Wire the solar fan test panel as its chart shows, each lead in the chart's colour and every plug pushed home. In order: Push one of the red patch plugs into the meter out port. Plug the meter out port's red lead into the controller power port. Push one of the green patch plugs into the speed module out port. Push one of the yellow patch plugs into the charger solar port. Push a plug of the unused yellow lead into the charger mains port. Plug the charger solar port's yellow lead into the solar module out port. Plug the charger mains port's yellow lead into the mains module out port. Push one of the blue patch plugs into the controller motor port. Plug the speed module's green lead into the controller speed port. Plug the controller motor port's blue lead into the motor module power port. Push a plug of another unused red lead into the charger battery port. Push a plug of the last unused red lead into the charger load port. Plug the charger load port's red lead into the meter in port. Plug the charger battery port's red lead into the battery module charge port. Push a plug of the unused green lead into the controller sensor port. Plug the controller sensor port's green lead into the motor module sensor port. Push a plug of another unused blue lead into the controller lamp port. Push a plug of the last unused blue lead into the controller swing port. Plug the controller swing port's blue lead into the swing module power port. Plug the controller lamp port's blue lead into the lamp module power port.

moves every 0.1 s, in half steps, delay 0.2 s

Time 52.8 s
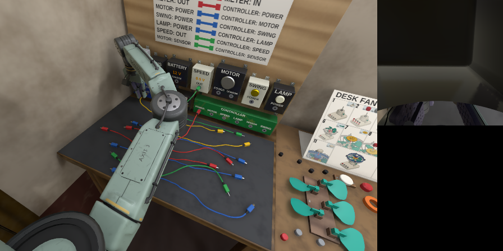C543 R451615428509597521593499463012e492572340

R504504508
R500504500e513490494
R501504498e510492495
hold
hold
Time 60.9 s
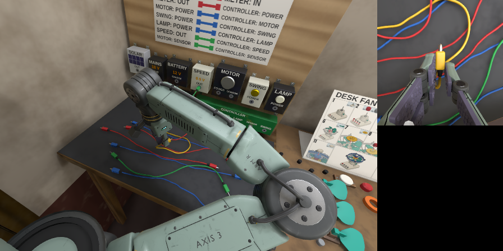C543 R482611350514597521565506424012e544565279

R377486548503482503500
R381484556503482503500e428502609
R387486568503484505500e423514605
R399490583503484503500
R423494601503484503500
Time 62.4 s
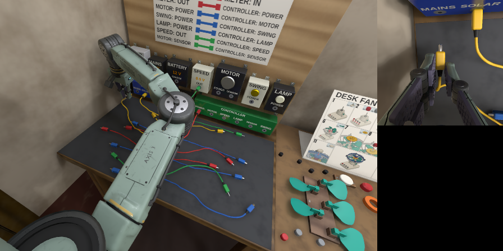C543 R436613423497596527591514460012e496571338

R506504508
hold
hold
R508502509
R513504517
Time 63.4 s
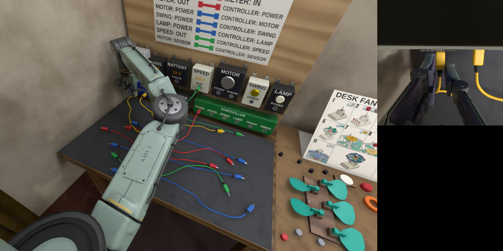C543 R440616431496596528591514462012e492575340

R511502523
hold
hold
R504504506
R503504499
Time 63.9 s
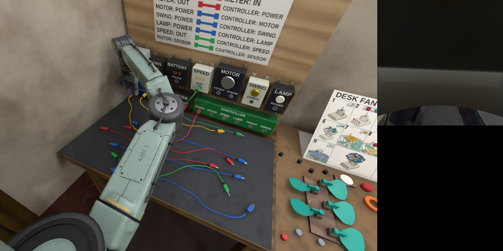C543 R440616433496596527592514463012e489575341

R501502498
R503502499
R503502499
hold
R503502499498500499511
hold
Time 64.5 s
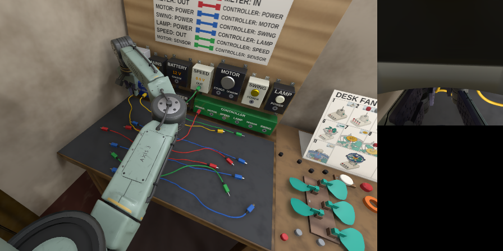C543 R440616433496596529592515463012e491575341

R502502501
hold
R499496497
R497484489
R494470475500502500500e514476488
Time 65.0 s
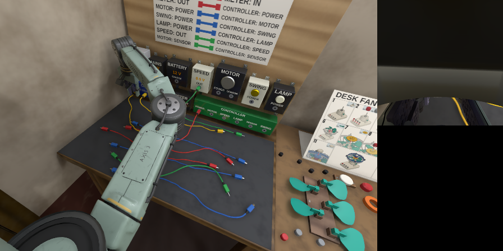C543 R441616433497596528592514463023e491575341

R485460455500510500500
R485456438499518497500
R512452426499524497500
R548454423497528497500e558462458
R584460435496530499500e566466452
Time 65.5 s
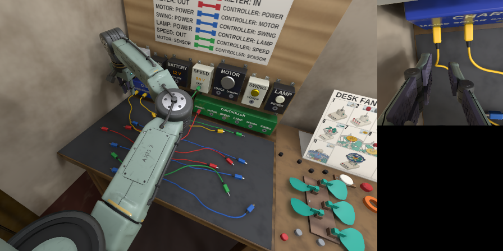C543 R438607421500596529588514454023e495569338

R605470450496530499500e564474452
R617474458494530498500e563482449
R617476463494530498500e554482450
R619476463495532496500
R619476463495530496500
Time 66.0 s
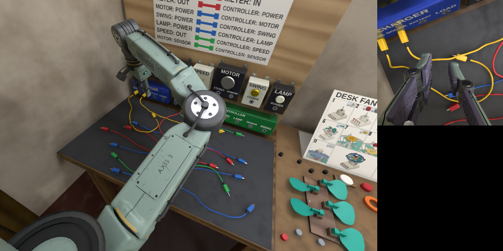C543 R464597406509596525572511431023e512561325

R619476463496530499500e545488447
R619476463496532499500e538484447
R619476463494532498500e533486450
R617478465494530498500e528488454
R619478465497530497500e525490456
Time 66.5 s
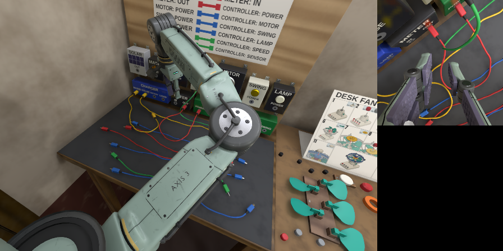C543 R496591396517597518549507413023e525558310

R619480463497530497500e522492459
R622496462494532498500e523498461
R645516455494540494500e528506459
R508500496501500503500e500500500 B500500500
R500498500e494496506 B500500499
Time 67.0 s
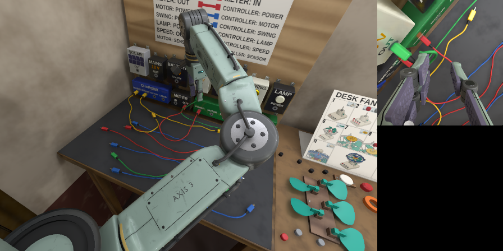C543 R516587391516598512533506406030e531556301

hold
R528500492497516491503
R528498490
hold
R527500494
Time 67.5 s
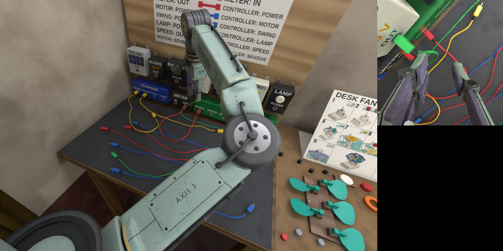C543 R513587391512598513539507408034e531557301

R525500494
R523500495500512494500
hold
R520500496
R518500495
R516500497
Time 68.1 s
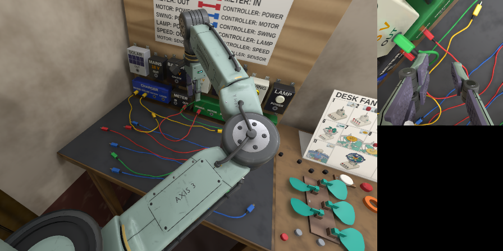C543 R513587391512598513537507408032e531557302

hold
R516502497
R511500497499508496491
R505498497
R501490492
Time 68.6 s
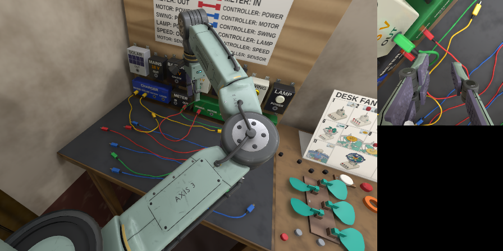C543 R512587391513598513536507407031e530557302

R498478480
R495466465
R484462446501504498500e506472464
R493476432499508497500
R538502428497516495500
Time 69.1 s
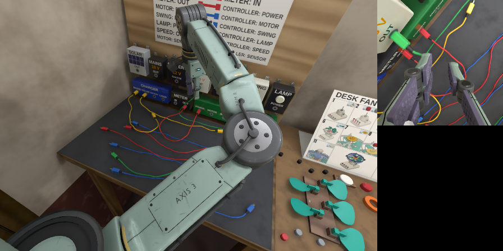C543 R511583387515598512534507406022e531555300

R583530439497524497500
R604552460495526496500e532520447
R599566486495526496500
R580582518495526496500
R560590541497526497500
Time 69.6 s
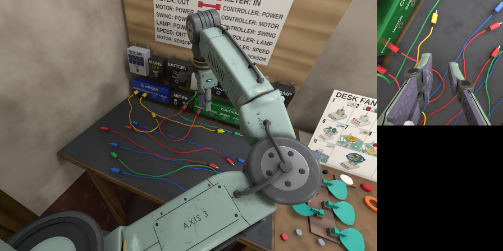C543 R525586371520598508518504402022e538555285

R539590547497522495500e498534544
R525580540497518495500e495530541
R515562530499514496500e496526532
R509542518499510497500e498518520
R501520509
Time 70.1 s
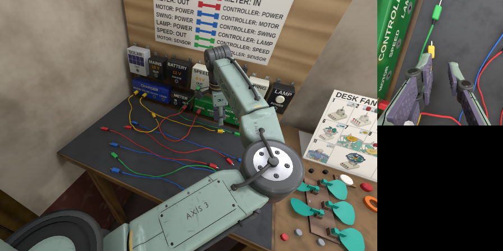C543 R540609379524597499496500400022e539564292

R499506504
hold
hold
R497510501506498502500
R495522503510498501500
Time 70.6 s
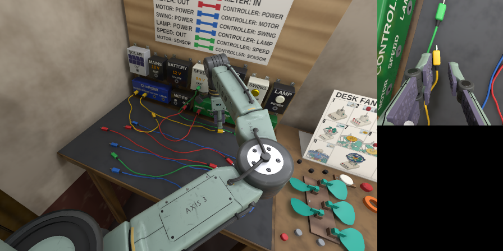C543 R541615382525597497492499400022e539567295

R495528503510498501500
R497528503510498503500
R499528502
R504528499
R504520501
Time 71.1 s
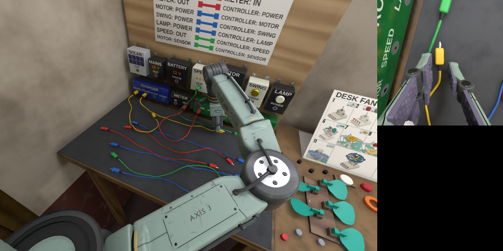C543 R540621383523597505493507400022e542571291

R504512501
hold
hold
hold
R499500502500500500478
hold
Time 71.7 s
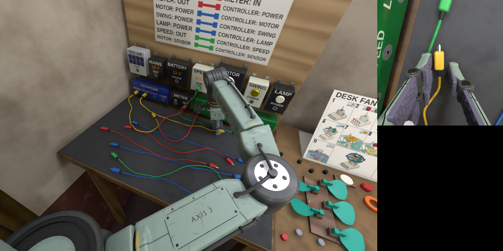C543 R541625383523597505493507400022e543574291

R499502502
hold
hold
hold
hold
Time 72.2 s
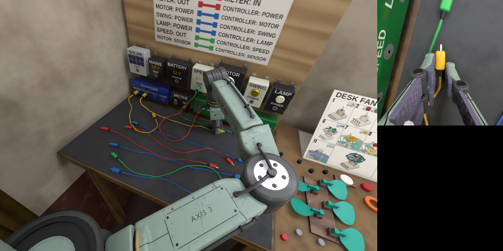C543 R541625383523597505493507400012e542574291

R498480499500498500500e497484497
R496456499502496501500e495474496
R496430494502492501500e493464489
R494412487500486500500
R485394474501482498500
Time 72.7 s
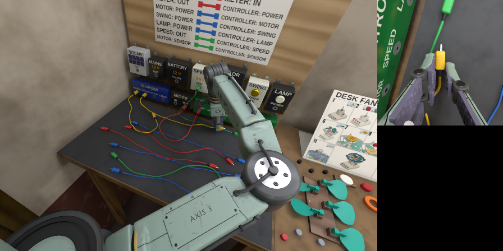C543 R540618383523597507496508400012e542571291

R474396456500482500500
R453434432500480500500e507468441
R430490418500480500500e515488427
R418534416500480500500e521510429
R414556423499480502500e520526446
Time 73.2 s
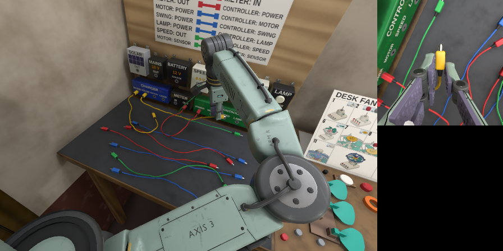C543 R532596371522597512513509401012e541560282

R403558430499480504500e516528463
R393546440499480504500e508514484
R383524451499480502500e498496508
R373504463499480502500e489484532
R370484474499480502500e483474551
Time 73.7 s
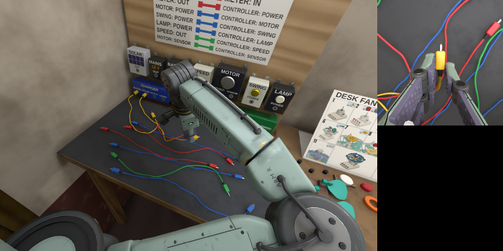C543 R506608352519597517532510406012e546564268

R370470485499478502500e471464568
R373458496501478503500e461456575
R375448503501480503500e451458585
R381440511501480503500e446478600
R384434519499478502500e438478600
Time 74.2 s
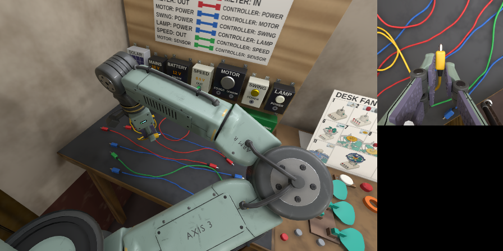C543 R472600347516596521549511414012e539555283

R393432526499480502500
R396430533501480503500e423480586
R397432544503480503500e417488586
R400438560501480503500e411480574
R419452581502480501500e416482557
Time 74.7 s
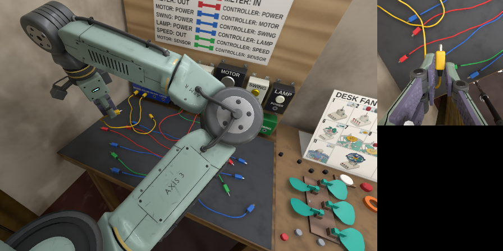C543 R442582353510597524565512425012e520547307

R439470602504478501500e429496550
R475496622504478501500e452518545
R506516630504478501500e475532538
R530530628503480503500e491540533
R541534625504480501500e498542527
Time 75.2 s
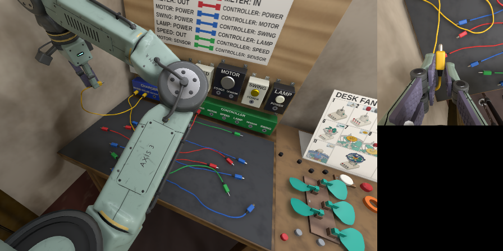C543 R426573379505597525578512439012e499545324

R547538625504480501500e491542529
R549538621504480501500e484540529
R545534607504482501500e481534525
R539528593504484499500e475526524
R531520573504488499500e475518519
